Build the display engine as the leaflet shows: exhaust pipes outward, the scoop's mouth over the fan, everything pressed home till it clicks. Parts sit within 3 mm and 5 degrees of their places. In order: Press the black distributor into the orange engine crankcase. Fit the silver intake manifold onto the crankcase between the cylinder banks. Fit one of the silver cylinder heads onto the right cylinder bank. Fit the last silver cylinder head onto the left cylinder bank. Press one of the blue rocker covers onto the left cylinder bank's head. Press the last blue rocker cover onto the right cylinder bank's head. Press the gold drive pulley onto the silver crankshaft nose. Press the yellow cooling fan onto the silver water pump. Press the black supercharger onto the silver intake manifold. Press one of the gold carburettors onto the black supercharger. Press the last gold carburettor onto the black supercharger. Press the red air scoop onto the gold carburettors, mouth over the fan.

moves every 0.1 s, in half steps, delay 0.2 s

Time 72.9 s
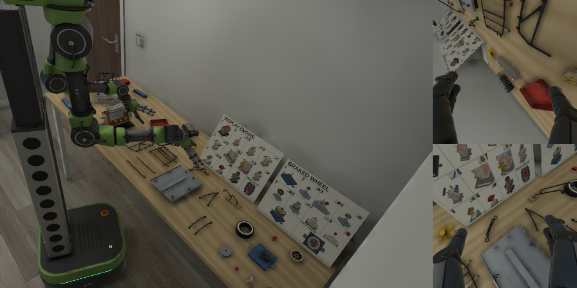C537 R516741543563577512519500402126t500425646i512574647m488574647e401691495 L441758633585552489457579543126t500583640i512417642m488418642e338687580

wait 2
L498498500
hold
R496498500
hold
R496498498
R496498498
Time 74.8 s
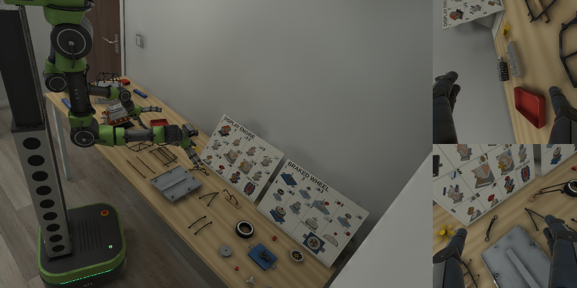C537 R515741543563577512519500402126t500425646i512574647m488574647e401691495 L451760633589542518460591488126t500583640i512417642m488418642e339688586

L542506496448434492500
L542504496448434494500
L544504496446436496500
L544504498446436498500
L544506498444436500500
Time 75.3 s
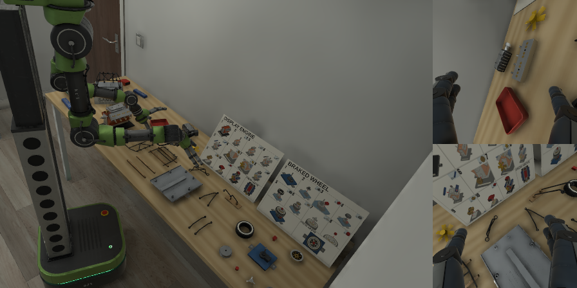C537 R515741543563577512519500402126t500425646i512574647m488574647e401691495 L459761633578547541481581444126t500583640i512417642m488418642e343689591

L546506498444436500500
L546506498444438502500
L548506500444438504500
L548506500444440504500
L550508500442440506500
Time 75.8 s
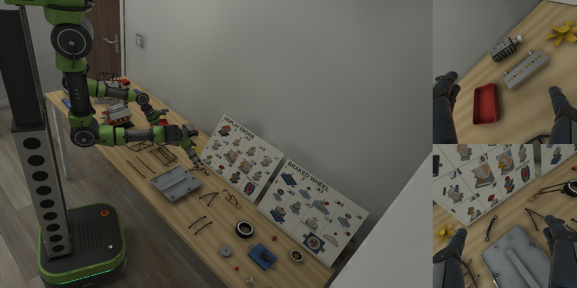C537 R515741543563577512519500402126t500425646i512574647m488574647e401691495 L470764633552569550522547414126t500583640i512417642m488418642e359691597

L550512500442440506500
L550514502442442508500
L542518502448450508500
L534518502458460506500
L522520502472474504500
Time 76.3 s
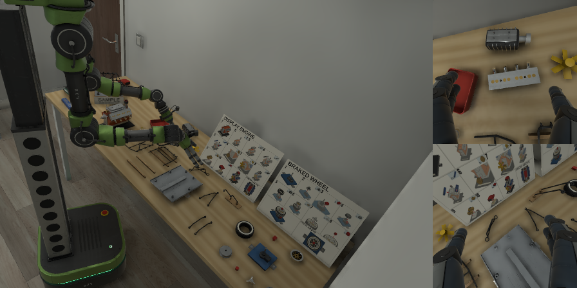C537 R515741543563577512519500402126t500425646i512574647m488574647e401691495 L480767633529590534559511420126t500583640i512417642m488418642e377688603

L510518502486486502500
L502514500
L498508498
hold
hold
